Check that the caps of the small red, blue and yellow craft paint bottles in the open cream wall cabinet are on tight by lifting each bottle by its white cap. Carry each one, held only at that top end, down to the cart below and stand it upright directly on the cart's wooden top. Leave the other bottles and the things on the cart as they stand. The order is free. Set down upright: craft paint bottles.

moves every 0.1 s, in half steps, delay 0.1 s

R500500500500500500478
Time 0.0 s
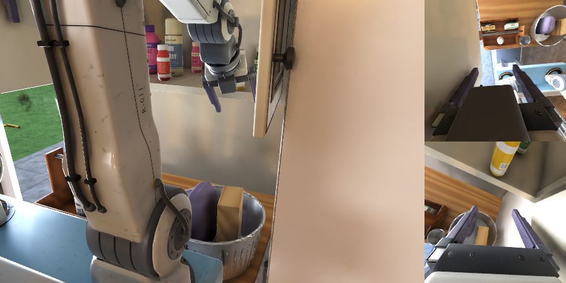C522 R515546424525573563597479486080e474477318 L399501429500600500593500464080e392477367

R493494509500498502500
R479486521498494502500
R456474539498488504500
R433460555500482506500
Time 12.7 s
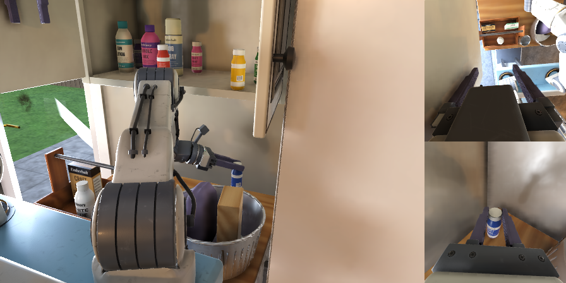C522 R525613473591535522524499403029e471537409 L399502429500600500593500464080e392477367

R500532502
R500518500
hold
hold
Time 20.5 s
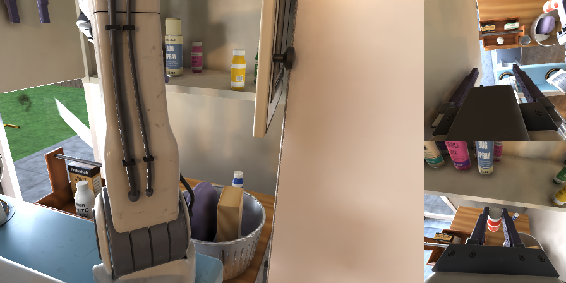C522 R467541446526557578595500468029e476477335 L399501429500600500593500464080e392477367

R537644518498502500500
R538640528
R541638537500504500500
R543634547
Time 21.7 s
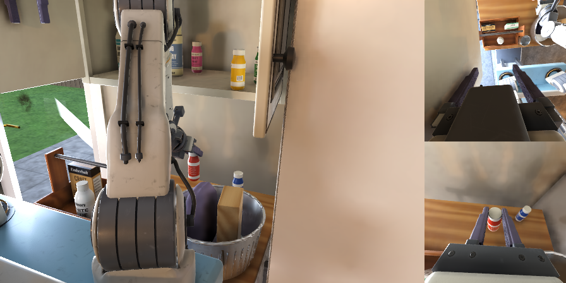C522 R489600472529558576593500464029e474501389 L399502429500600500593500464080e392477367

R526592554
R512582531
R505566516
R502544506
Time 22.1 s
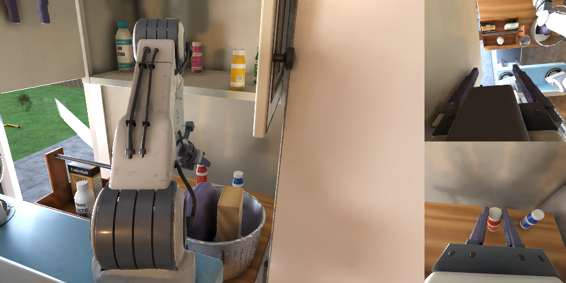C522 R493614481529557577593500464029e476514399 L399502429500600500593500464080e392477367

R500526502500502500500
hold
hold
hold
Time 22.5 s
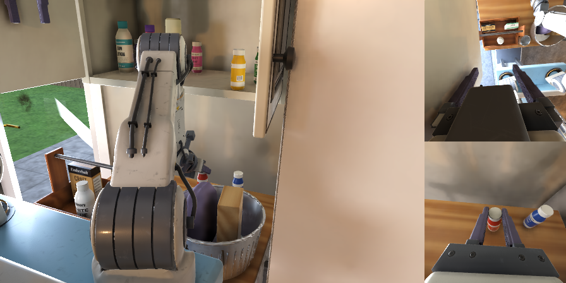C522 R493619482530557576593500464029e475516400 L399501429500600500593500464080e392476367

hold
R500502500500500500529
hold
hold
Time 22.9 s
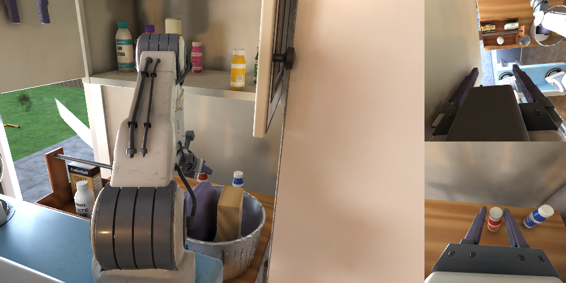C522 R493619481530557576593500464058e475517401 L399502429500600500593500464080e392477367

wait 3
R495482486
R490462473
R485434451
R482414437500502498500
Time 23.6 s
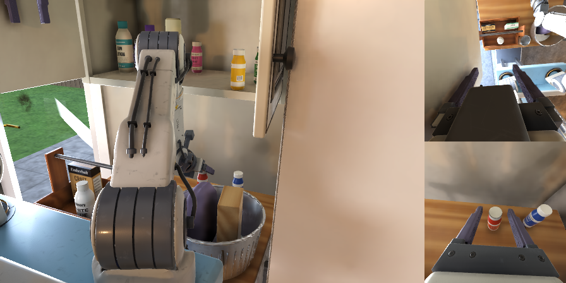C522 R492616479530557576593500464058e475512397 L399502429500600500593500464080e392477367

R481400423500504498500
R482392413500506498500
R486386407500508498500
R492384406498510500500
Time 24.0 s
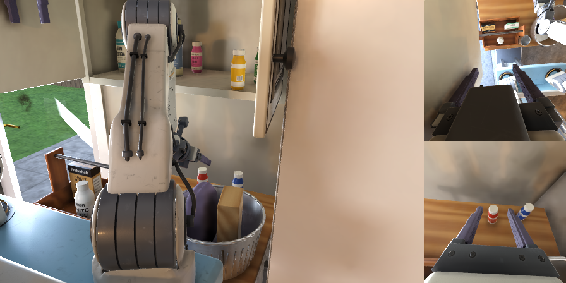C522 R489600467532557576592499462058e472496383 L399502429500600500593500464080e392477367

R498380408498512500500
R502378412496512500500
R508376415496514500500
R513374419494514500500
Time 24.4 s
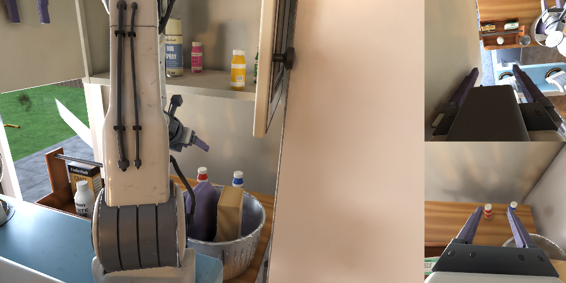C522 R489581453536557573590499456058e473483361 L399502429500600500593500464080e392477367

R517370427494516502500
R520366433494516502500
R522364442494518504500
R527362452494518504500
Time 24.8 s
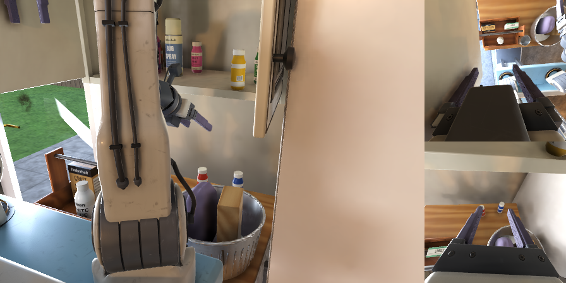C522 R492560441542559569586498449058e477477338 L399502429500600500593500464080e392477367

R536362466494520506500
R543360481494522506500
R548362495494522506500
R551366507494522504500
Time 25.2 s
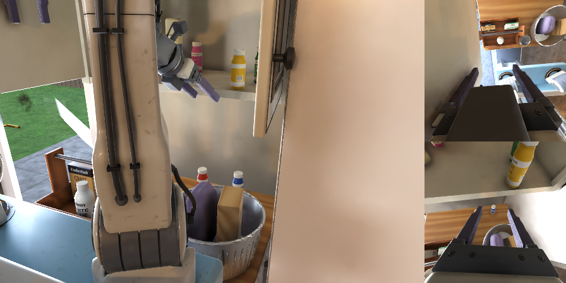C522 R498538436548562562580499439058e479477327 L399501429500600500593500464080e392477367

R551378513496522504500
R547394517496520504500
R539416517498516502500
R529436514500512502500
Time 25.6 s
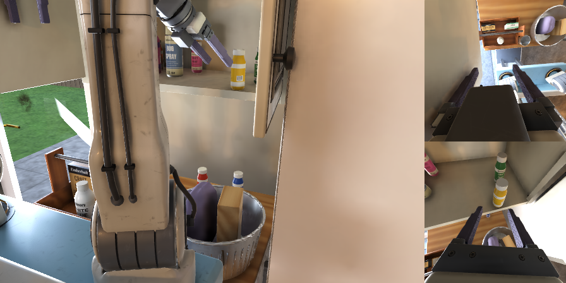C522 R505519438553565555572500431058e478476331 L399502429500600500593500464080e392477367

R519462509
R508480503500504500500
hold
hold
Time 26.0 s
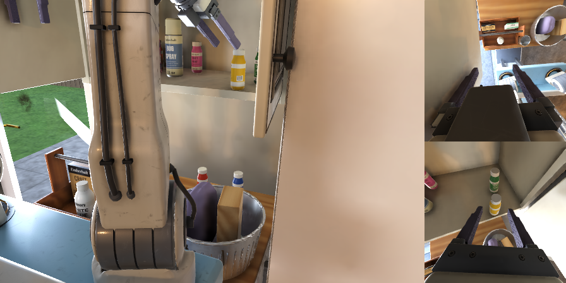C522 R508513439554566552569500428058e478477333 L399502429500600500593500464080e392477367

hold
R513510511
R528520524
R543530537
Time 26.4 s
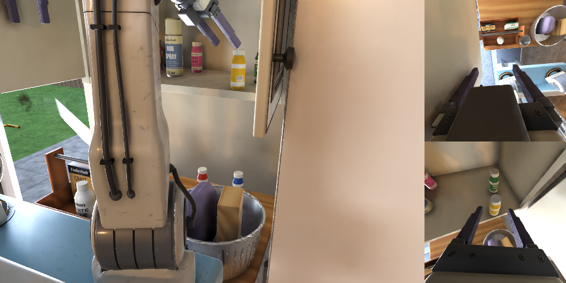C522 R509513440554566552569500428058e478477334 L399501429500600500593500464080e392477367

R549534545
R545530541
R536522534
R523512520
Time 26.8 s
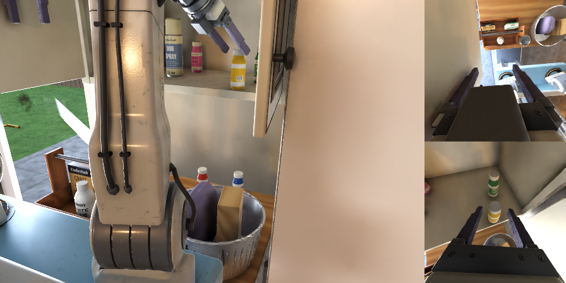C522 R516518447554566552569500428058e479477341 L399502429500600500593500464080e392477367

hold
hold
R500500500502500498460
R500500500502500500460
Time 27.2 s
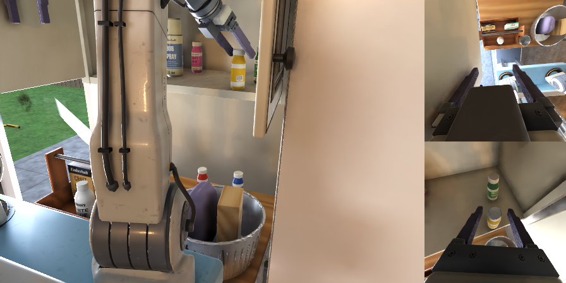C522 R518519448554566552569500428058e479477342 L399502429500600500593500464080e392477367

R498500500500500500460
R500500500500500500471
R500498500
R500490500
R500484500
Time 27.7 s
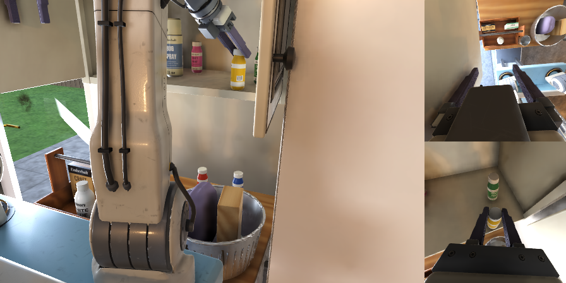C522 R518519448555565552569500428029e479477342 L399502429500600500593500464080e392477367

R498482500
hold
hold
hold
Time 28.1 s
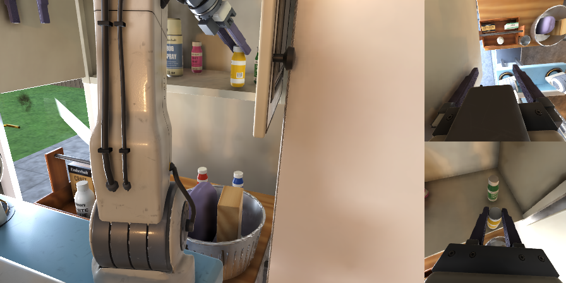C522 R518517448555565552569500428029e479477342 L399502429500600500593500464080e392477367

hold
R485494489500502500500
R468490478500504500500
R441488462500506500500
R419494451500508500500
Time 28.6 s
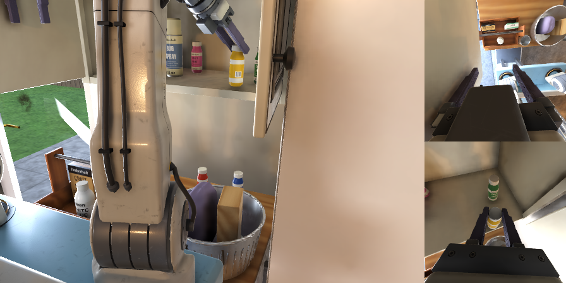C522 R516516447555565552568500427029e478477340 L399502429500600500593500464080e392477367

R402514448500510500500
R395538451500512500500
R395568463500514502500
R400590475500514502500
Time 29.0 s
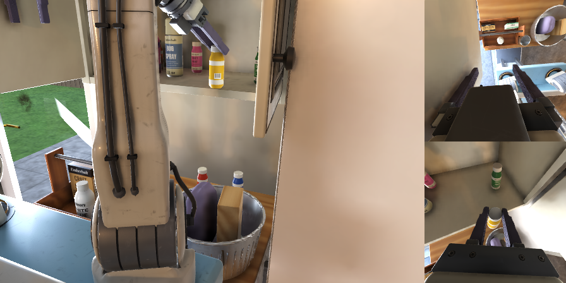C522 R500519439558565549564500423029e477477336 L399501429500600500593500464080e392477367

R409610488500514502500
R418620497500512500500
R426626509498510500500
R435630516498510500500
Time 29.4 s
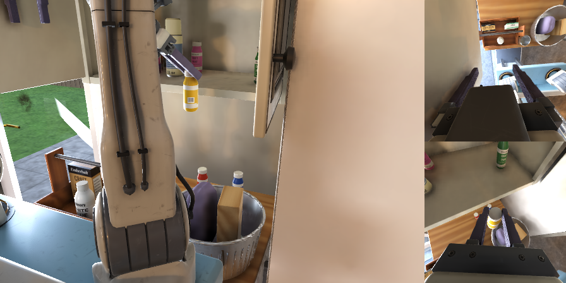C522 R486536437562565544558500419029e472478344 L399502429500600500593500464080e392477367

R441632524500510502500
R446634530500510502500
R452634535500510500500
R455634543500510500500
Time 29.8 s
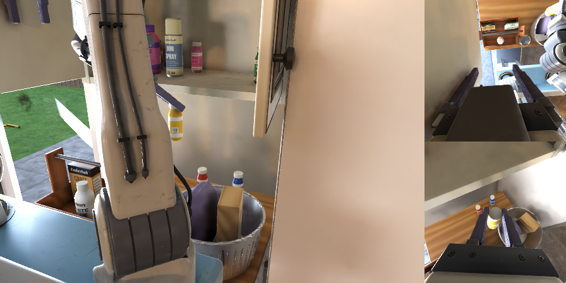C522 R477557441564565541553500415029e464483358 L399501429500600500593500464080e392477367

R459632551500510500500
R464630557500510502500
R470626566500510502500
R477620576500512502500
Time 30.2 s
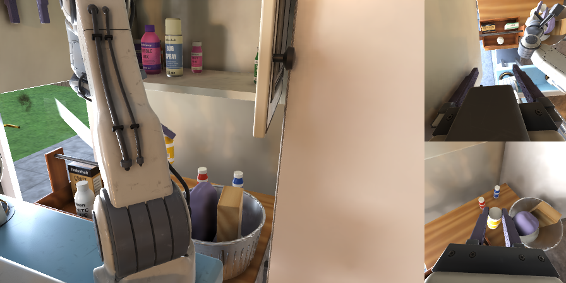C522 R470578449566565536548500412029e454494375 L399502429500600500593500464080e392477367

R488608587500514500500
R496594596500516500500
R509576606502516500500
R518564613502516500500
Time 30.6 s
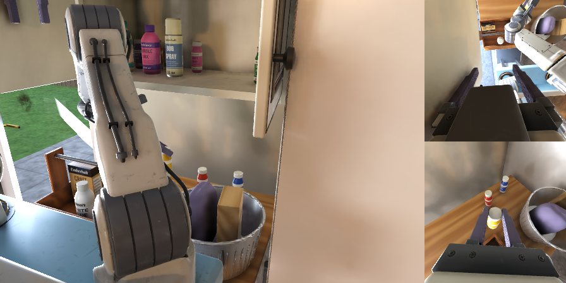C522 R468595463569566530541500409029e449512392 L399502429500600500593500464080e392477367

R527558606502514500500
R530562590500512500500
R530572562500508500500
R524580536
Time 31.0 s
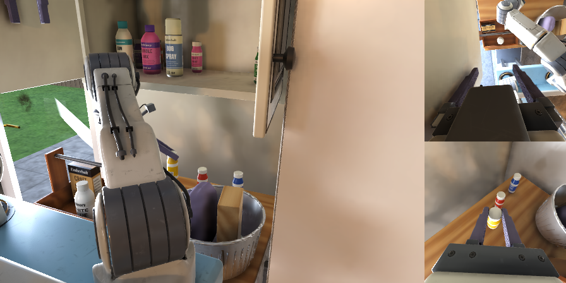C522 R472605479571566525533500406029e450533403 L399502429500600500593500464080e392477367

R517574517
R508562505
R502540502
R500524500
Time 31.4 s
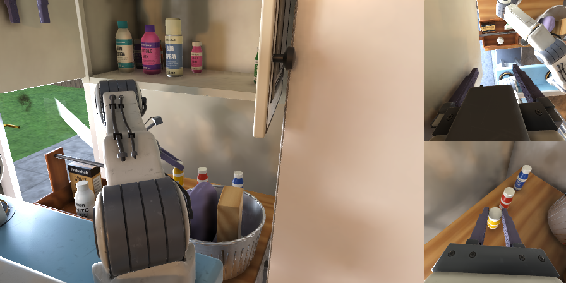C522 R474617482572566524532500405029e451541406 L399502429500600500593500464080e392477367

hold
R500504500
hold
hold
R500502500500500500529
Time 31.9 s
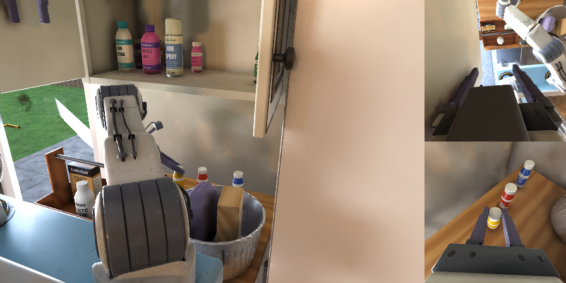C522 R474619482572566524532500405029e451542406 L399502429500600500593500464080e392476367

hold
hold
hold
R494490496
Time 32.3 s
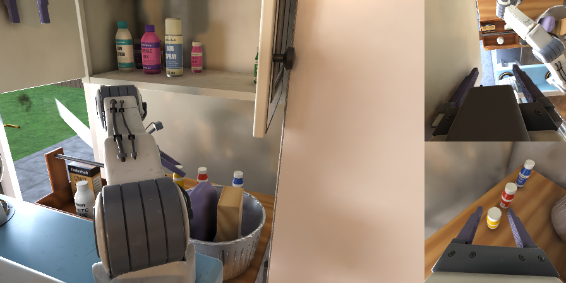C522 R474619482572566524532500405058e451543406 L399502429500600500593500464080e392477367

R481472491
R469450482502500500500
R462428468
R462416448502500500500
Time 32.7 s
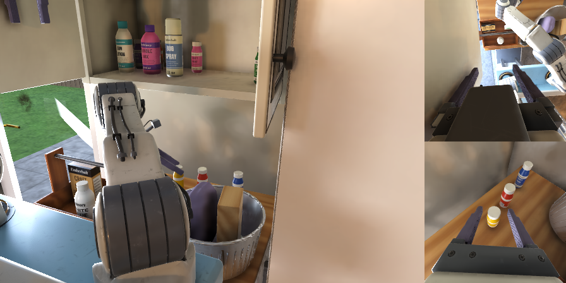C522 R471615481572565525532500405058e449537404 L399502429500600500593500464080e392477367

R465406430504498498500
R470408418504498498500
R478418417504498496500
R487432427504498498500
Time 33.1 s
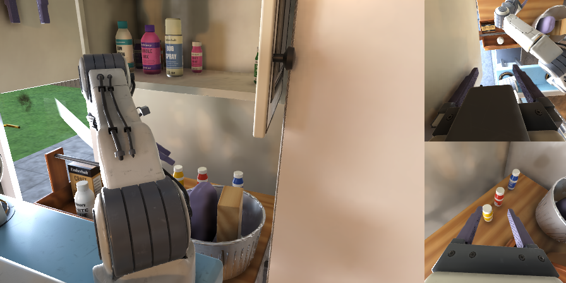C522 R466600470572564527533502406058e447519395 L399502429500600500593500464080e392477367

R492446442502498498500
R495462462
hold
R499492492
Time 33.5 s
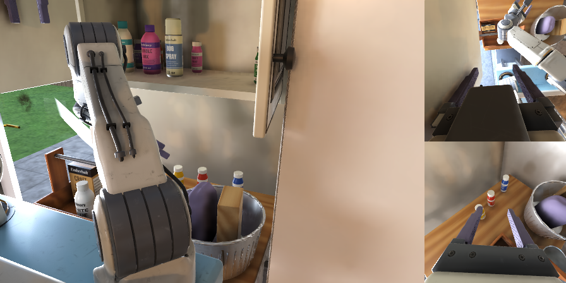C522 R464592461572563529535503406058e447510389 L399501429500600500593500464080e392477367

hold
hold
hold
hold
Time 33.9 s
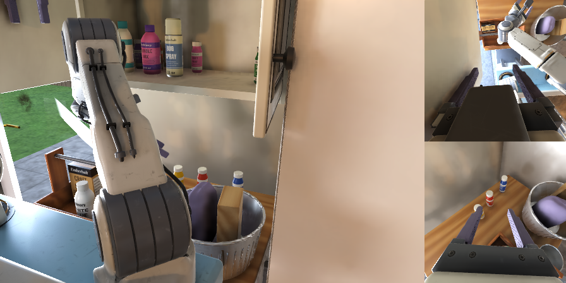C522 R464591461572563529534503406058e447510389 L399502429500600500593500464080e392477367

hold
hold
hold
hold
